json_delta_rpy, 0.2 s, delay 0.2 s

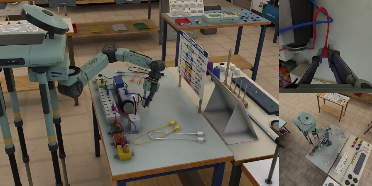R 665 -29 58, -28 -7 -96, 93 22 -29, 14. Base. Camera 375 -1684 1060, 13 86 -49, 99 -14 1

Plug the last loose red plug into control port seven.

{"arm": {"position": {"x": 11.6, "y": -4.0, "z": 2.3}, "rotation": {"roll": 0.7, "pitch": -1.5, "yaw": 7.0}, "grip": 0.07}}
